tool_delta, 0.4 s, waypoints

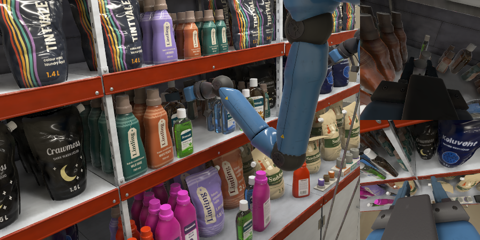R 580 241 1423, -56 60 57, 72 0 70, 57. L -55 263 1228, -81 21 55, 56 0 83, 32. Base. Camera 810, -2 28 96, 100 8 0

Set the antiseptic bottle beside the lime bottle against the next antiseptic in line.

R499500498500500500500 L494500499500500499526 B500500500
